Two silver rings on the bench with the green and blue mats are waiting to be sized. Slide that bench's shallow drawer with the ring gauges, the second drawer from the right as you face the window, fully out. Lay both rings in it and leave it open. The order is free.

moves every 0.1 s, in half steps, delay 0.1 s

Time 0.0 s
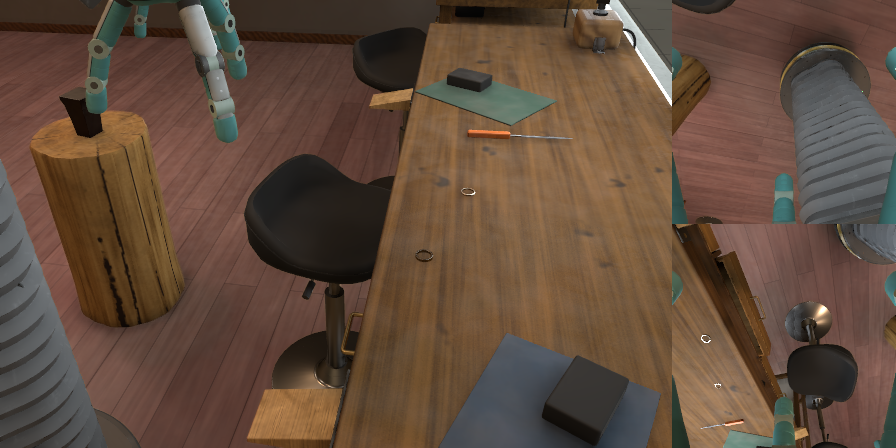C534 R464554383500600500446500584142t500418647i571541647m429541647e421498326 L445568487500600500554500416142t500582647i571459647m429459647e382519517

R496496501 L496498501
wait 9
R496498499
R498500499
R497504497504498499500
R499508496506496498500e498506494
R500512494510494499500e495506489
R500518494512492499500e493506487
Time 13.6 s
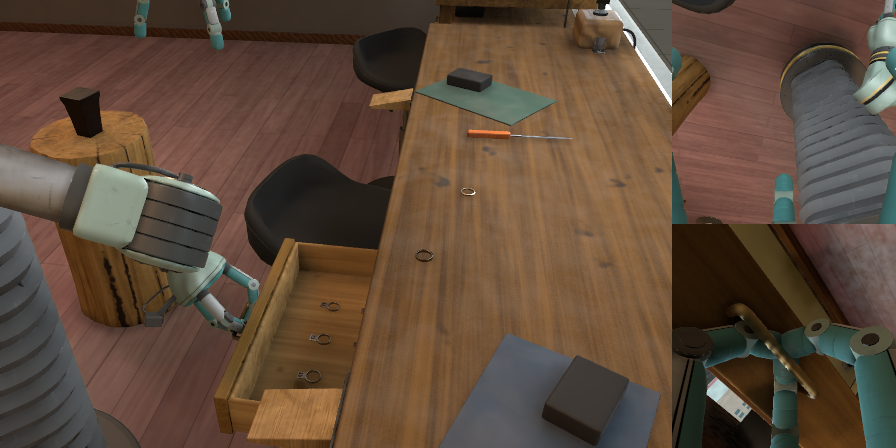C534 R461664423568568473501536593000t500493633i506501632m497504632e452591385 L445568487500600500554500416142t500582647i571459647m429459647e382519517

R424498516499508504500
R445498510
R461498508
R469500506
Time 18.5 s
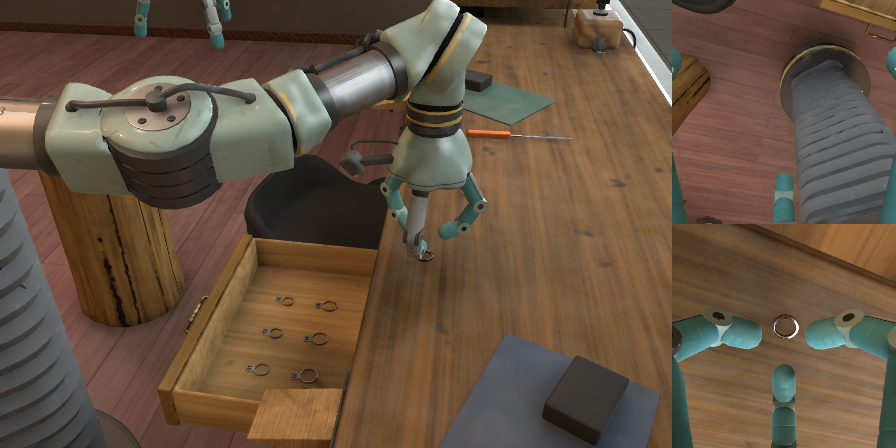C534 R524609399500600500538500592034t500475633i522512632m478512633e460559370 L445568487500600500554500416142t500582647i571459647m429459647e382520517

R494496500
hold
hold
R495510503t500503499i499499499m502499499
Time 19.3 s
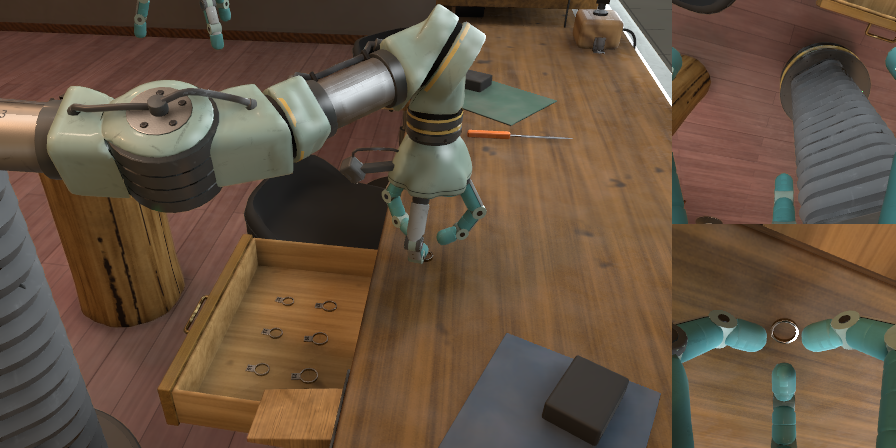C534 R524612399500600500538500592027t500478631i519511631m481511631e460560370 L445568487500600500554500416142t500582647i571459647m429459647e382520517

R494522502
R494512500t500498501
hold
Rt500499500m499501500
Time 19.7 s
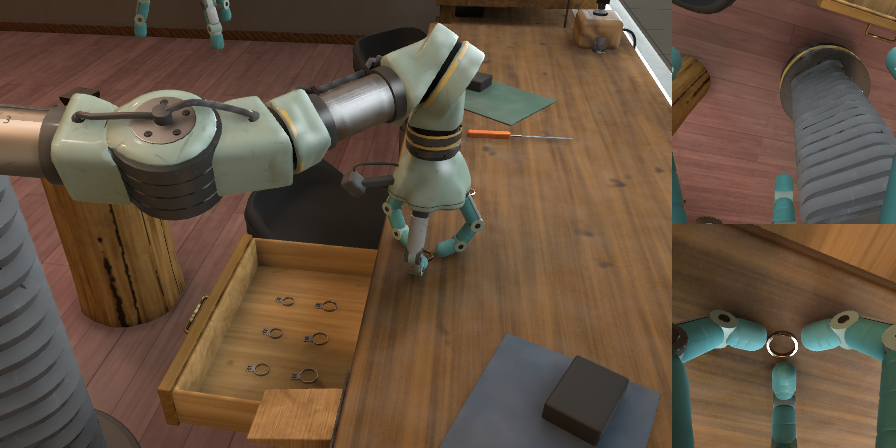C534 R524616399500600500538500592028t500478633i519511632m481511632e460563371 L445568487500600500554500416142t500582647i571459647m429459647e382520517

hold
Ri502501501m499501501
Rt500499501m498501501
Rt500505501i497498501m503498501
hold
Rm504498500
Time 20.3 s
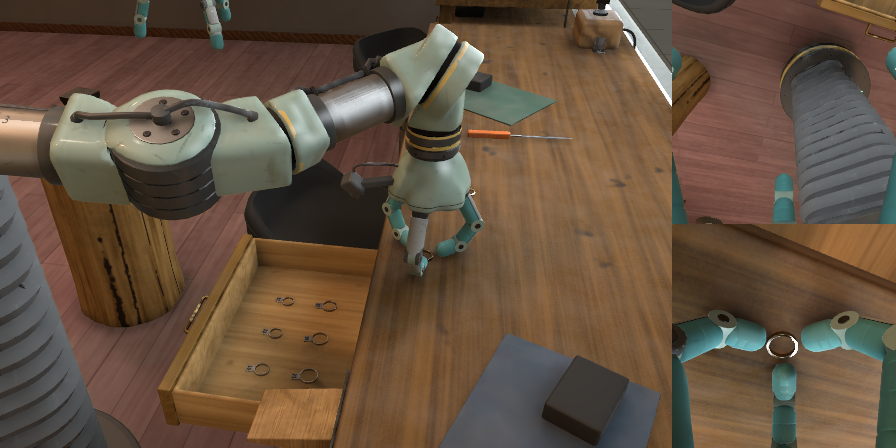C534 R524616399500600500538500592028t500478632i519511632m481511632e460563371 L445568487500600500554500416142t500582647i571459647m429459647e382520517

Rt500504500i496498500m504498500
Ri496498500m504498500
Rt500503500i496498500m504498500
Rt500499500i499499500m501499500
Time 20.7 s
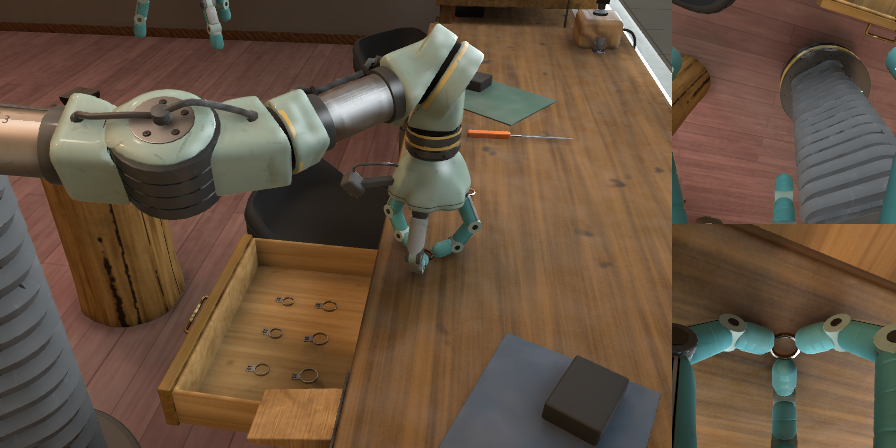C534 R524616399500600500538500592017t500484633i514508632m486509633e460563371 L445568487500600500554500416142t500582647i571459647m429459647e382520517

Rt500501499i497498498m503498498
Rt500502498i496498497m504498497
R494500500
Rm503498498
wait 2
R494492500
R494482500
R496470499
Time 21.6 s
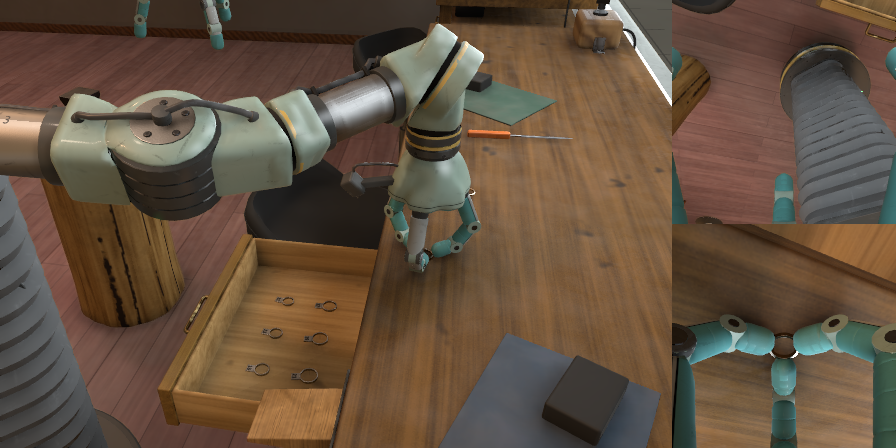C534 R524616400500600500538500592016t500484632i514508632m486508632e460563371 L445568487500600500554500416142t500582647i571459647m429459647e382520517

R494458500500502500500
R486442502500506500500
R473428507500508500500
R445434512500510500500
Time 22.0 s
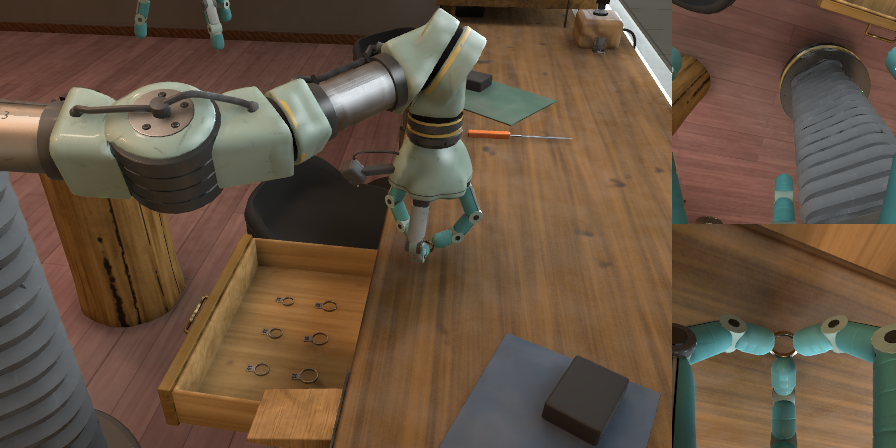C534 R524611400500600500539500592016t500484632i514508631m486508632e460560371 L445568487500600500554500416142t500582647i571459647m429459647e382520517

R418448517500510500500i498498499
R390468522500512500500
R370482526500512500500
R359498529501514502500
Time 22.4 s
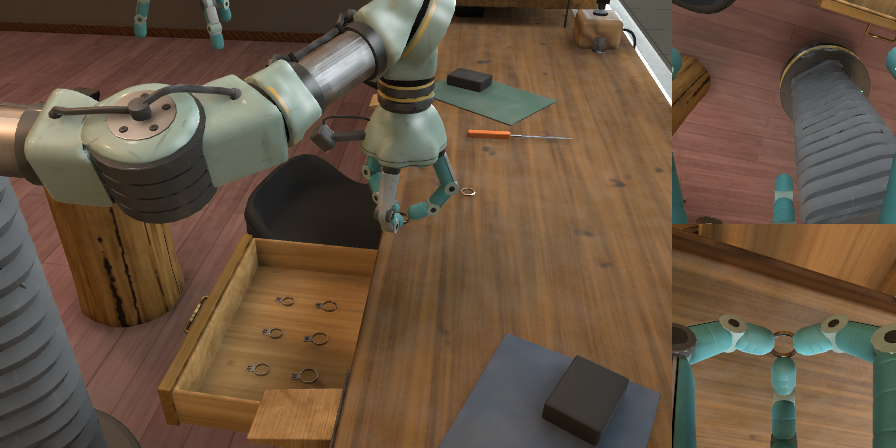C534 R515602402501600500544500590016t500484632i514508632m486508632e458558361 L445568487500600500554500416142t500582647i571459647m429459647e382520517

R355516530501516502500
R364542527501516502500
R380570525501518502500
R406598520501518502500
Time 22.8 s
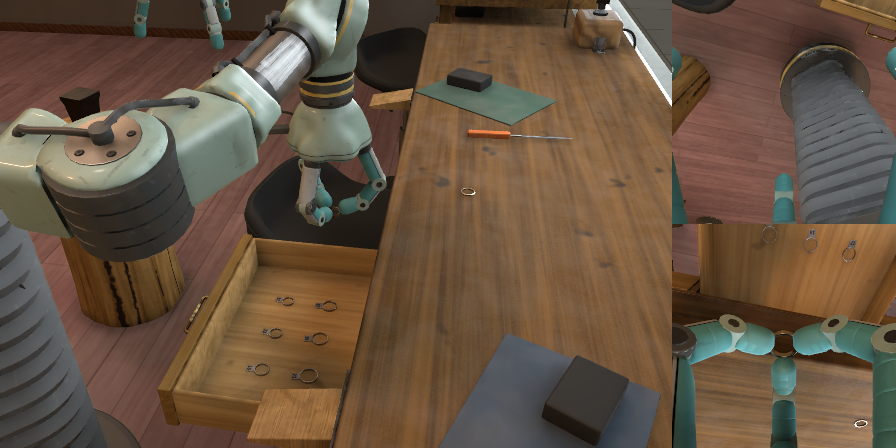C534 R494604406501600499551500586016t500484632i514508632m486508632e455558349 L445568487500600500554500416142t500582647i571459647m429459647e382520517

R430618516501518504500
R453632510501516502500
R470638506501514502500
R480640503500514500500
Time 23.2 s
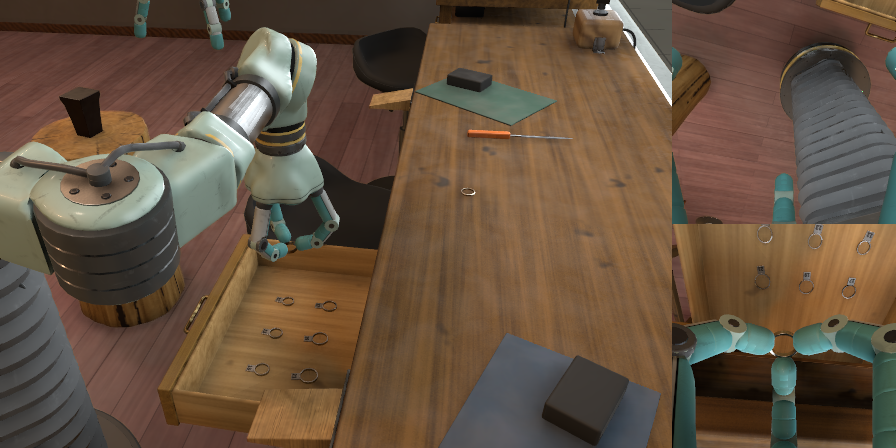C534 R481621409500600499559501581016t500484632i514508632m486508632e453566345 L445568487500600500554500416142t500582647i571459647m429459647e382520517

R486640504500512500500
R488640503500512500500
R490638503502510499500
R492626500
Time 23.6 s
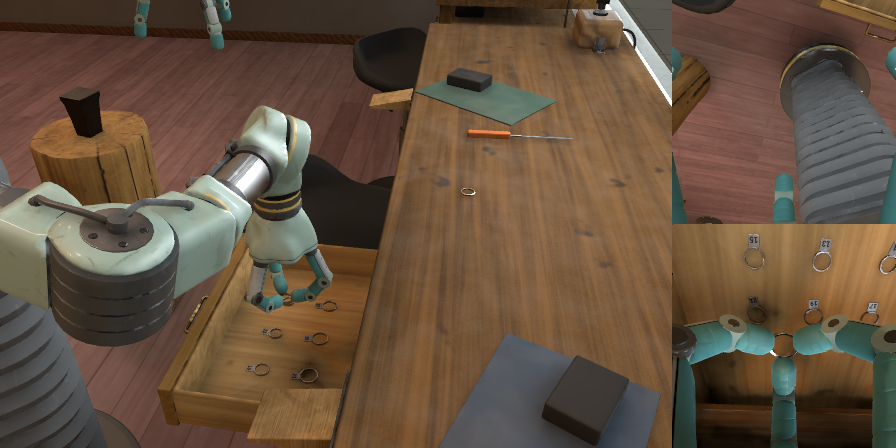C534 R479643410499600499565501576016t500484632i514508632m486508632e451577346 L445568487500600500554500416142t500582647i571459647m429459647e382520517

R494608500
R496582499499502498500
R496556501i498497498m502498499
R498538501
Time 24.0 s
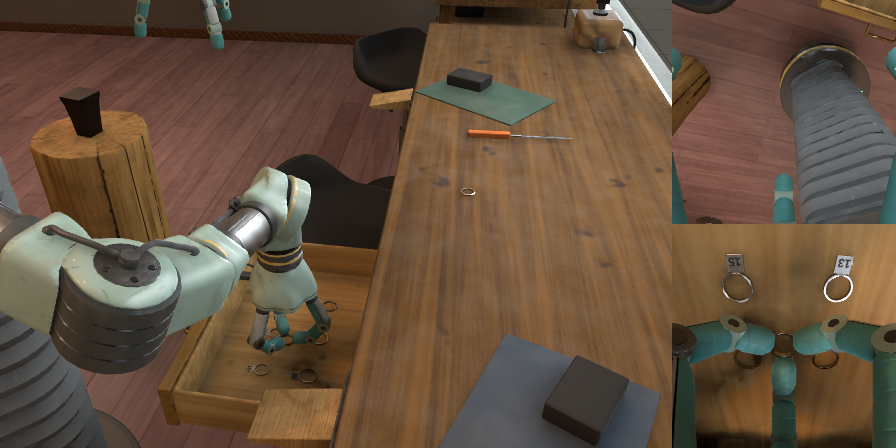C534 R478662410499600500567501574016t500484632i514508632m486508632e448587348 L445568487500600500554500416142t500582647i571459647m429459647e382520517

R498526501e491522513
R498518501
hold
hold
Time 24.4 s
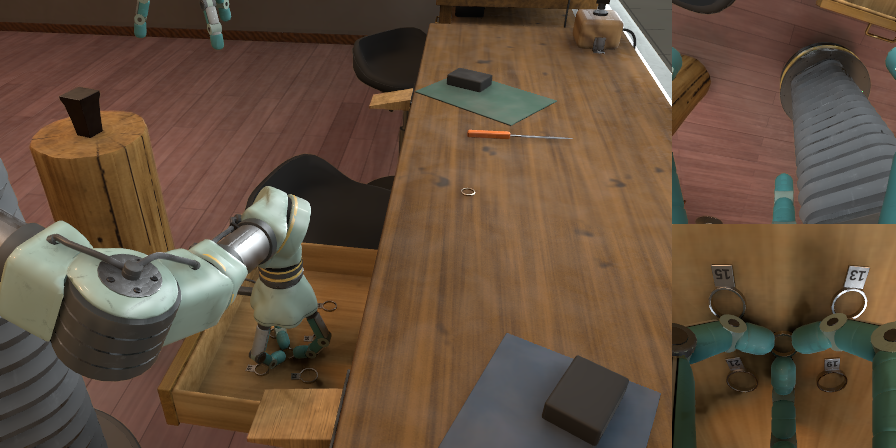C534 R478668410500600499567501574016t500484632i514507632m486508632e447590350 L445568487500600500554500416142t500582647i571459647m429459647e382519517

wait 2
R496498499t500501499i498499499m502499499
R496496499t500501500i499500500m501500500
R496494499t500499500i501500500m499500500
R498492499t500497500i502501500m498501500
R498478501t500496500i504502500m496502500
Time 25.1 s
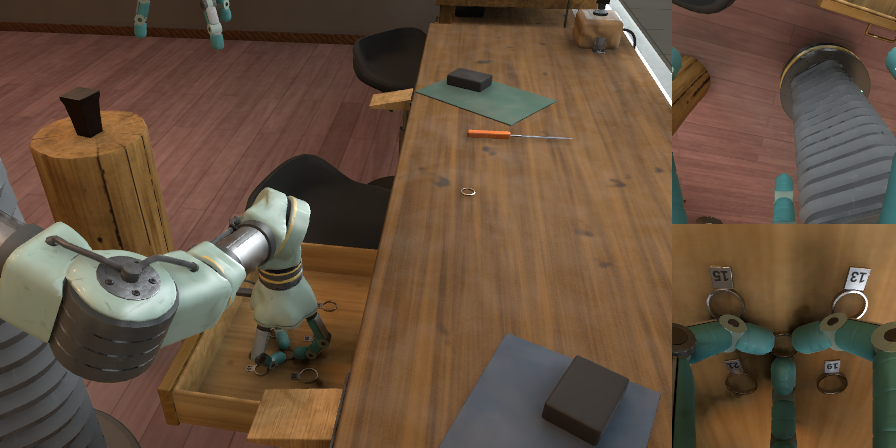C534 R478668410500600499567501574017t500483632i515507632m486508632e447590350 L445568487500600500554500416142t500582647i571459647m429459647e382519517

R498462501t500496500i504503500m496503500
R498434501t500497501i503503501m497502501
R498408501501498498500m498502501
R502380501500492494500
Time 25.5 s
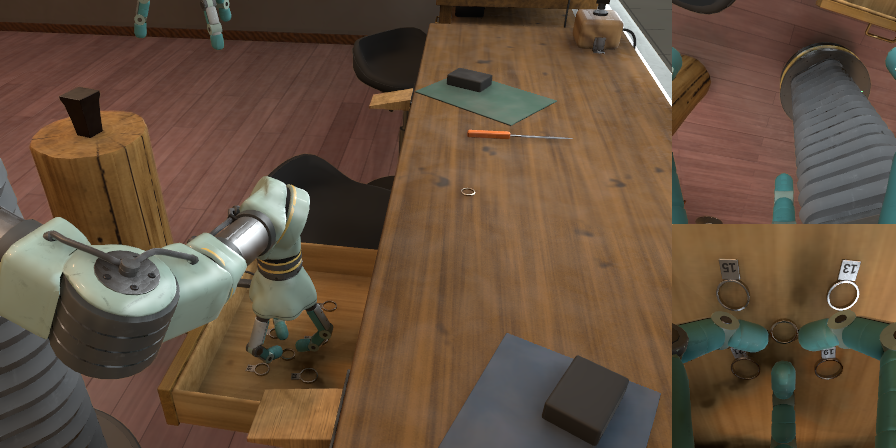C534 R478662410500600499567501574026t500479632i519509632m482510632e447588349 L445568487500600500554500416142t500582647i571459647m429459647e382519517

R505364503501488489500i500501500
R505354505500486485500i500501500
R507350504500484484500
R508350506500484484500
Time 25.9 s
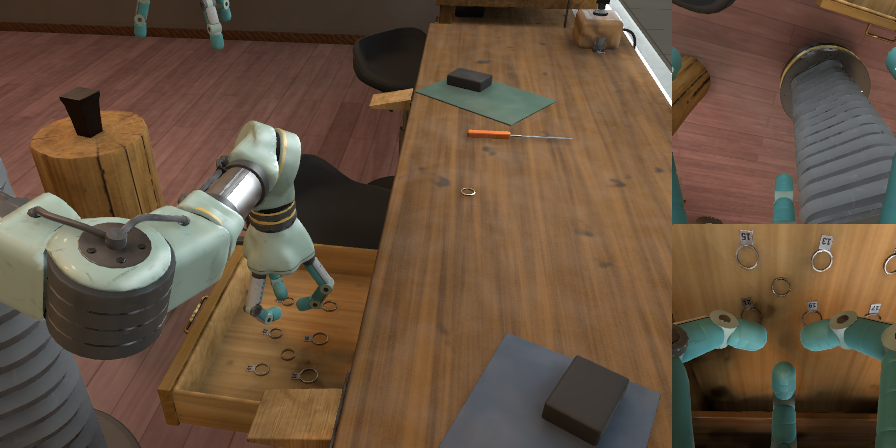C534 R480642411506600500563496578027t500478633i519511632m481511633e450579345 L445568487500600500554500416142t500582647i571459647m429459647e382519517

R512350507499482482500
R521354511501482481500
R538360517501480479500
R560376526500478477500
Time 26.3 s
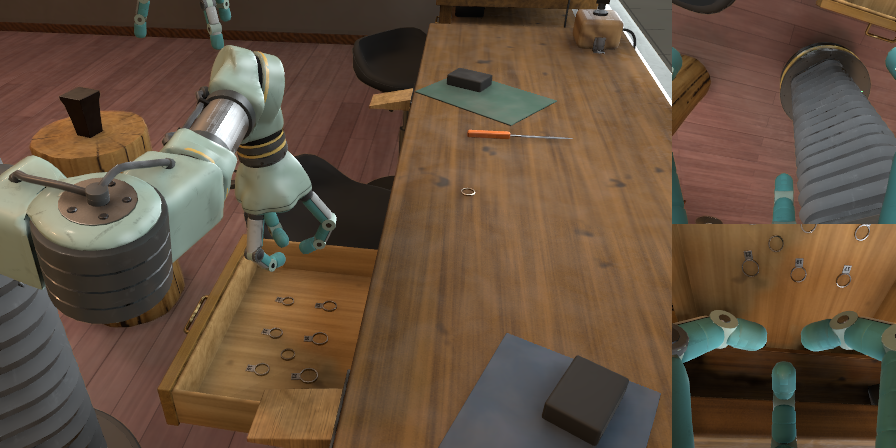C534 R483619412516599502554490583028t500478633i519511632m481511633e452568344 L445568487500600500554500416142t500582647i571459647m429459647e382519517

R582394537500476477500
R604422543502478475500
R618448550502478477500
R627476552502480477500e519530582
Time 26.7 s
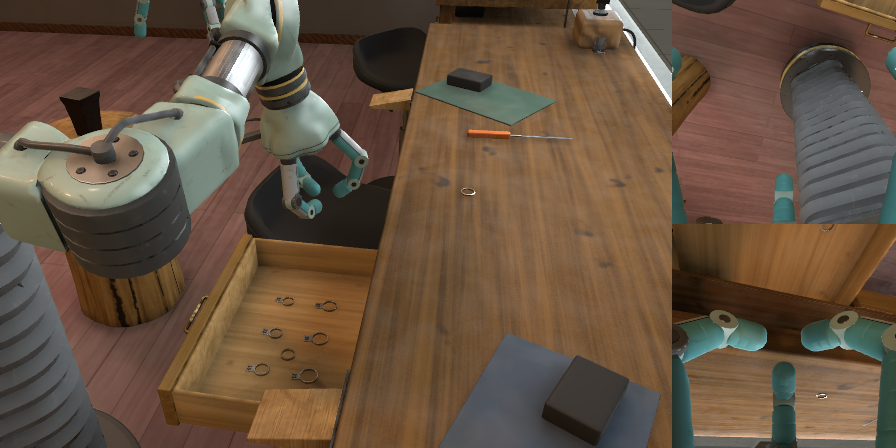C534 R496603417527596505542484589028t500478633i519511632m481511633e455561349 L445568487500600500554500416142t500582647i571459647m429459647e382519517

R630496553501480479500e517536591
R630510555501482479500
R630518555501482479500
R630520555501484479500
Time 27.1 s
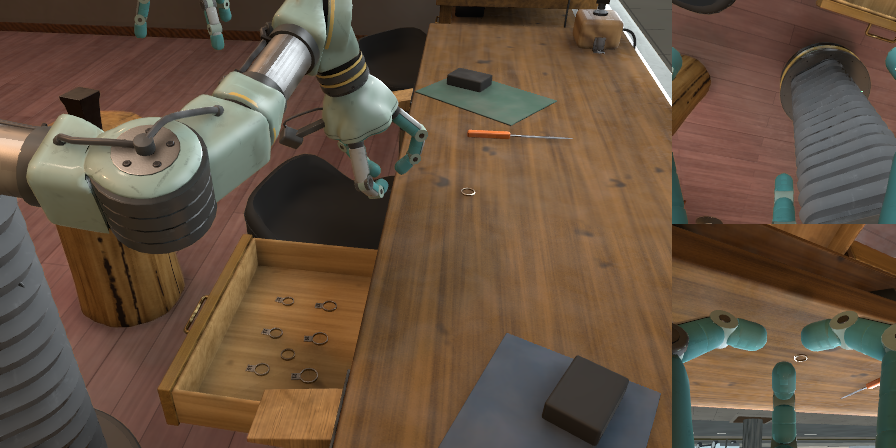C534 R517602425536593509530479593028t500478633i519511632m481511633e458565361 L445568487500600500554500416142t500582647i571459647m429459647e382519517

R630522553501484479500
R620520549501484481500
R606518543502486483500
R581512533500490485500
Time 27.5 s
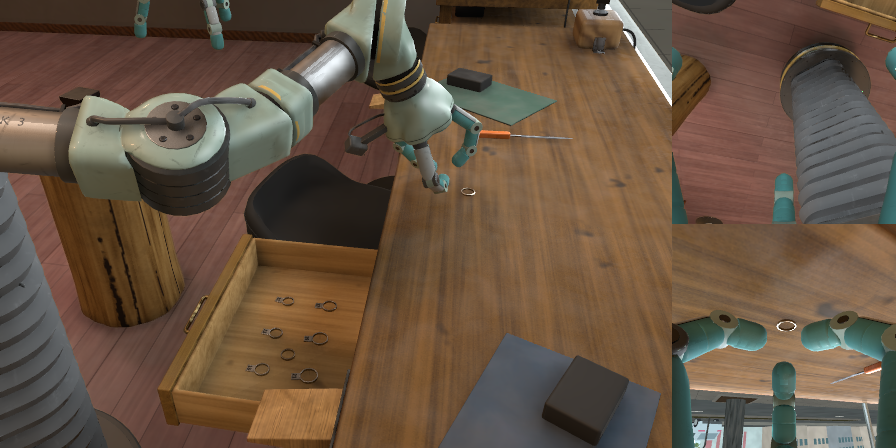C534 R538605434544589513520476595028t500478633i519511632m481511633e459566378 L445568487500600500554500416142t500582647i571459647m429459647e382519517

R556508523499492488500
R530504511
hold
hold
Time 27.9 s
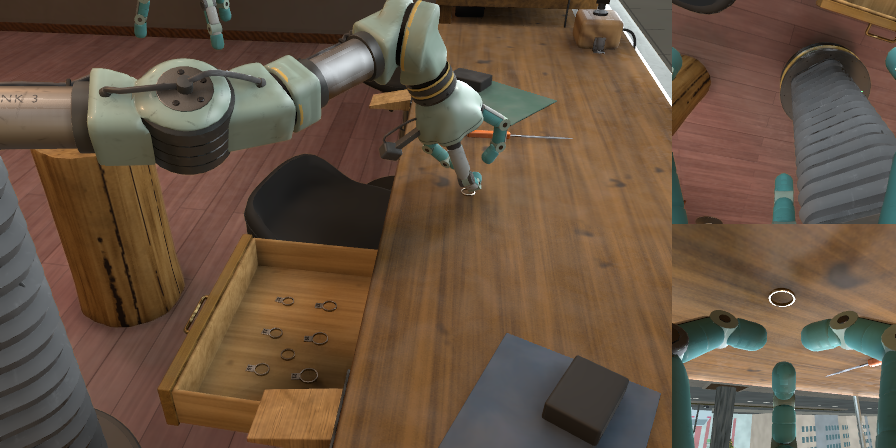C534 R548607437547587515515476596028t500478633i519511632m481511633e459563392 L445568487500600500554500416142t500582647i571459647m429459647e382519517

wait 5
R492496500
hold
hold
R491496498
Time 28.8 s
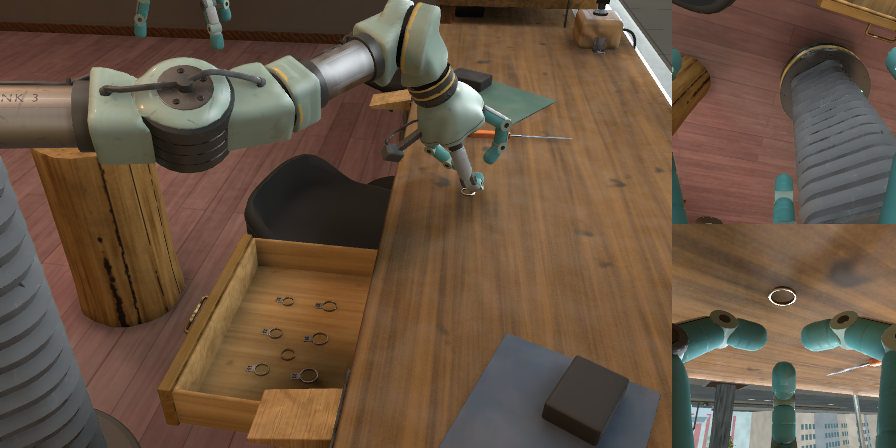C534 R548607437548586515514476596028t500478633i519511632m481511633e459563393 L445568487500600500554500416142t500582647i571459647m429459647e382519517

hold
hold
hold
R501508502501500498500t500505500i496498500m504498500
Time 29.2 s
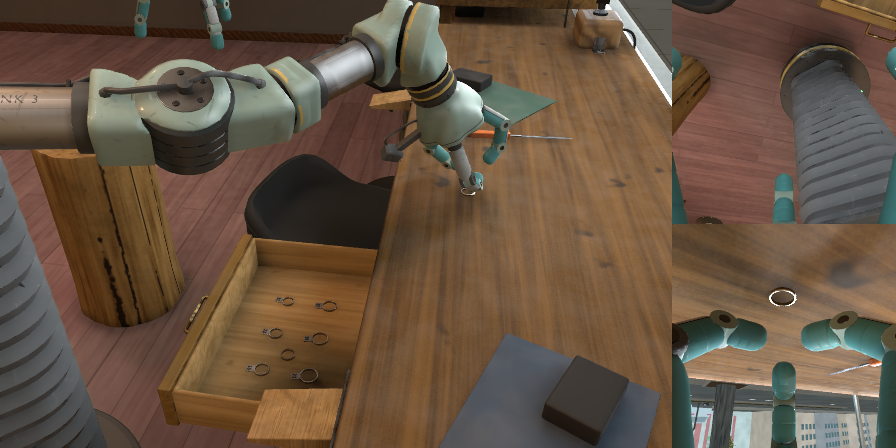C534 R548607437548586515514476596028t500478633i519511632m481511633e459563392 L445568487500600500554500416142t500582647i571459647m429459647e382519517

R505522505501500496500
R507532504503500495500t500505500i496498500m504497500
R503534503t500504500i496498500m504497500
R493526498501500502500t500504500i496498500m504497500
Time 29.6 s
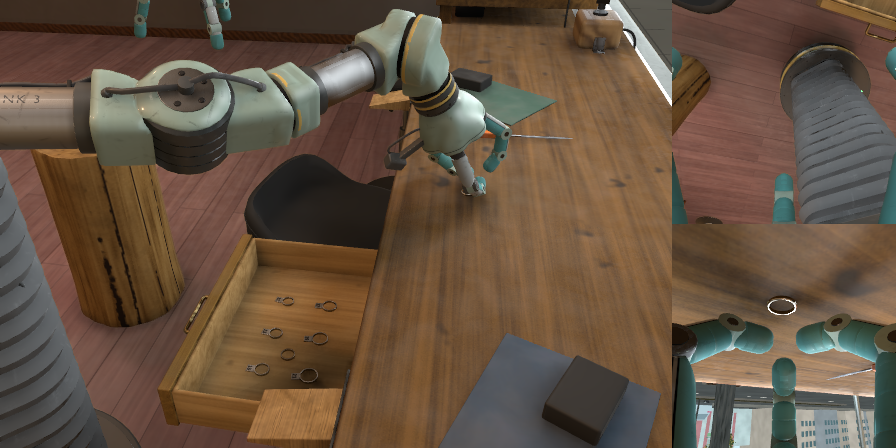C534 R550611438550585515514475596018t500483633i515509632m485509633e458564394 L445568487500600500554500416142t500582647i571459647m429459647e382519517

R480516495498500507500t500501498i497498498m503498498
R466506490495500514500t500507495i490494493m511494493
R455500487493500520500t500502499i497498498m504498498
R448498485492500525500t500506497i493495495m508496495
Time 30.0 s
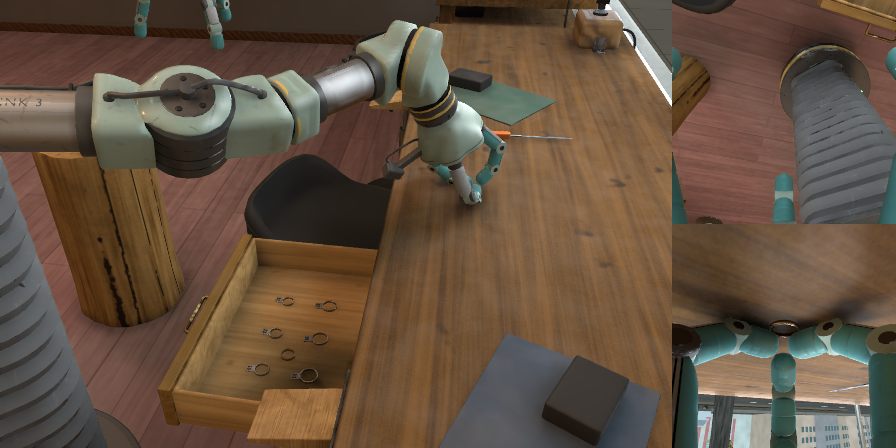C534 R548614437546588514515476596004t500489630i508505629m492504629e458565394 L445568487500600500554500416142t500582647i571459647m429459647e382519517

R444496484491500527500t500508496i490494493m510494493
R442496484491500527500t500497503i504502504m496503504
R442496484491500527500m495504504
R444496484491500527500
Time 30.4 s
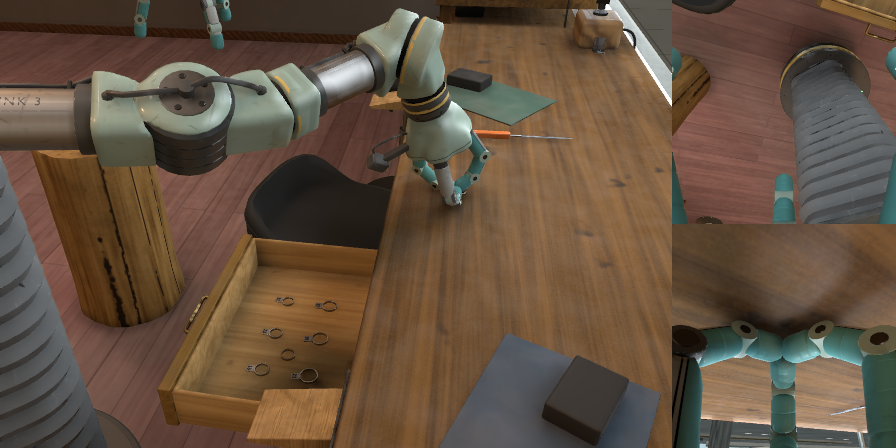C534 R540615435533594510518483597002t500490631i508504630m493504630e458565394 L445568487500600500554500416142t500582647i571459647m429459647e382519517

R446496483491500527500i502502502
R450498484491500523500
R459498486492500519500
R471498491
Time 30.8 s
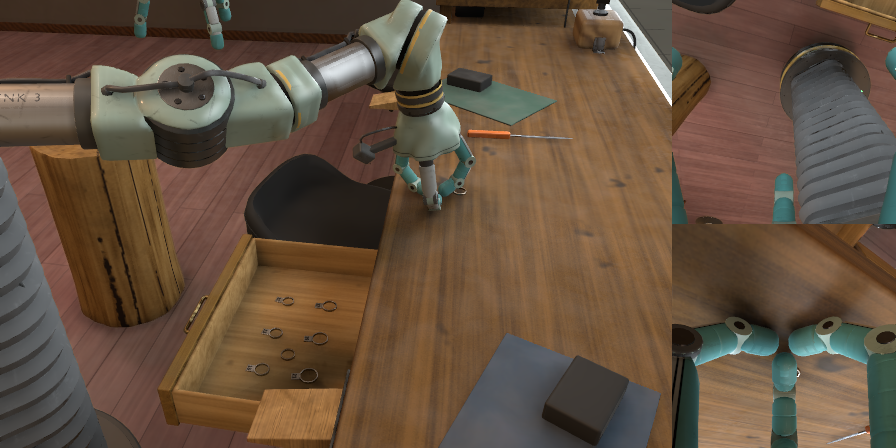C534 R533615432520598506520490598010t500487633i511506633m489507632e458563395 L445568487500600500554500416142t500582647i571459647m429459647e382519517

R480498495498500507500
hold
Ri501500500
hold
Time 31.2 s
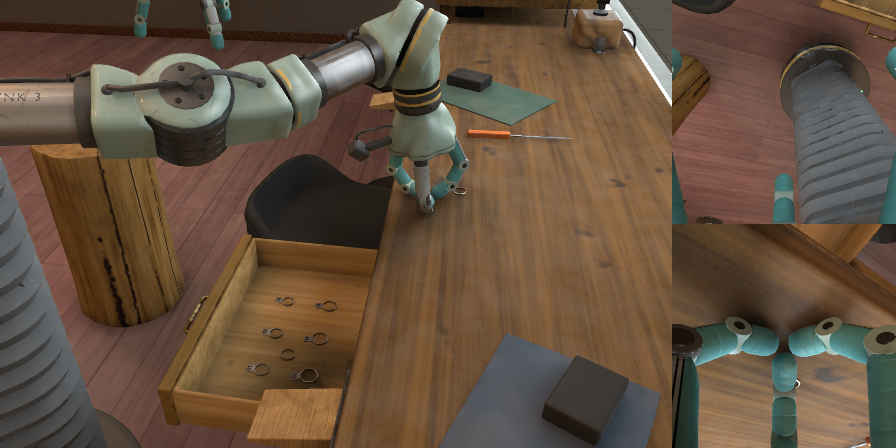C534 R530615432516599504520492598009t500487633i511507633m489507632e458563396 L445568487500600500554500416142t500582647i571459647m429459647e382519517

hold
hold
hold
R491498498
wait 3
R489496497501500502500t500495500i505502500m496502500
R487494497499500504500t500489500i510505500m492504500
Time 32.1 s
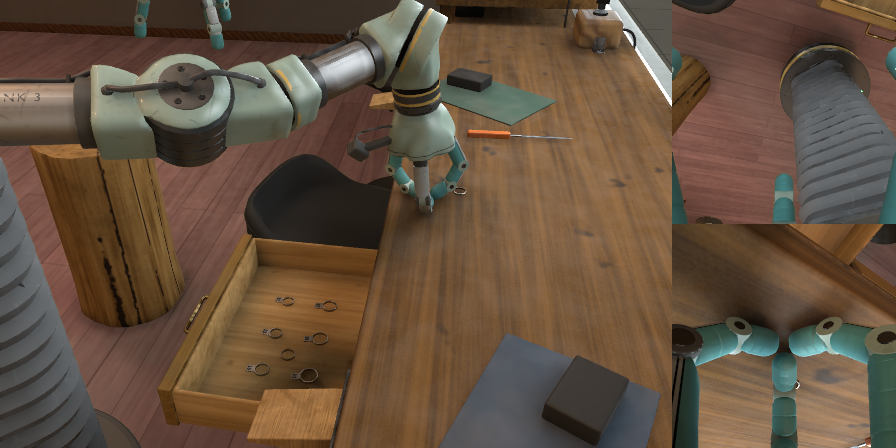C534 R530615432516599504520493598010t500487633i511506632m489507632e458563396 L445568487500600500554500416142t500582647i571459647m429459647e382519517

R482492496498500507500t500488500i511506500
R481492497498500507500t500491500
R478492495498500507500t500495500i501501500
R478494493498500507500t500502500
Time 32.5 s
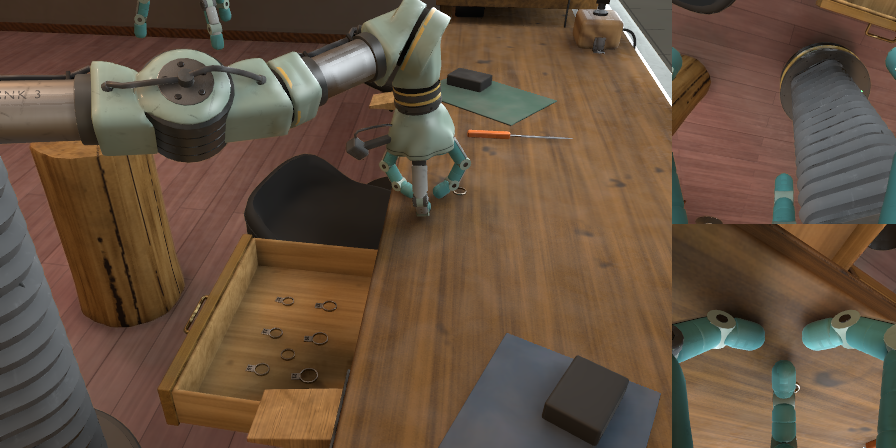C534 R529615431513599504520494598030t500476632i521512632m482510632e458562397 L445568487500600500554500416142t500582647i571459647m429459647e382519517

R478496493498500507500i497499500
R478500495498500507500t500504500
R481502497
R485504498499500504500
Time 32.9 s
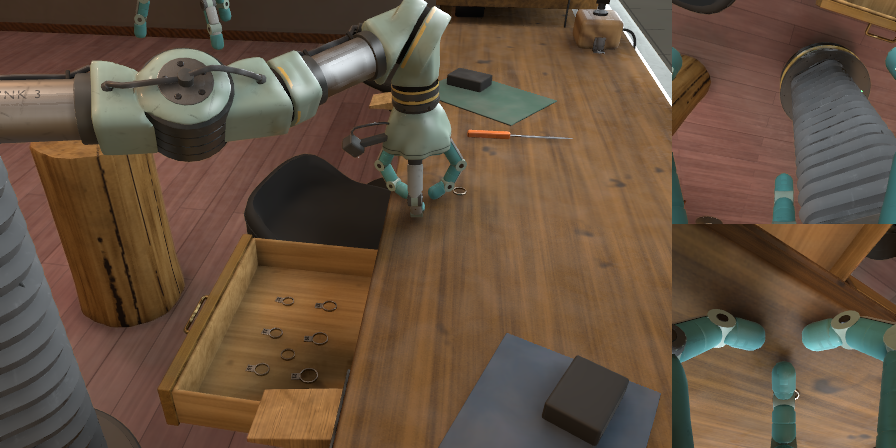C534 R527615430509600502520496598028t500477632i519511632m481511632e458562397 L445568487500600500554500416142t500582647i571459647m429459647e382519517

R487502497
Rm501500500
Rt500501499i497498499m504498498
Rt500504498i495496497m507496496
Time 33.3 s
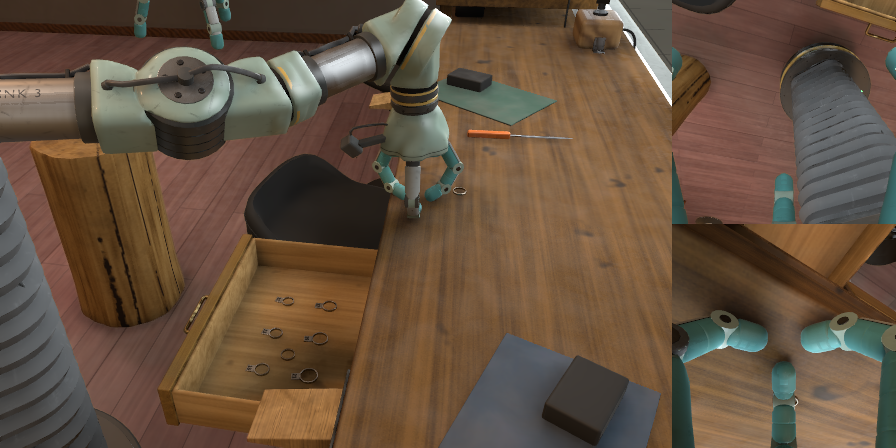C534 R526616430507600502520497598026t500479632i518511632m481511632e458562397 L445568487500600500554500416142t500582647i571459647m429459647e382519517

Rt500504498i494496497m507496496
Rt500503499i496497498m503498498
R494490500501500496500t500506498i492495496m507496496
R494478500502500491500t500512494i485491490m514492490
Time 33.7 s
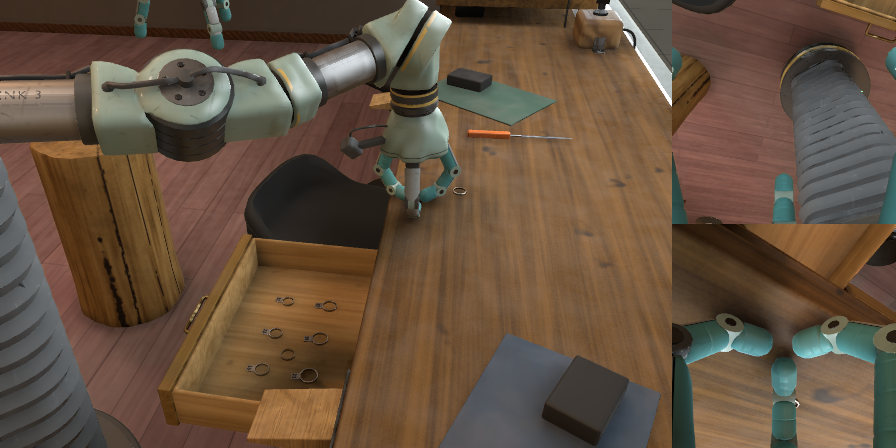C534 R526616430507600502520497598015t500483630i513507629m488507629e458562397 L445568487500600500554500416142t500582647i571459647m429459647e382519517

R503470503506500482500t500516490i481489484m519489484
R521466511509500473500t500514492i484491487m517490487
R542472520512500466500t500495506i504504506m495503506
R559478528513498463500t500501502i495498500m504498500
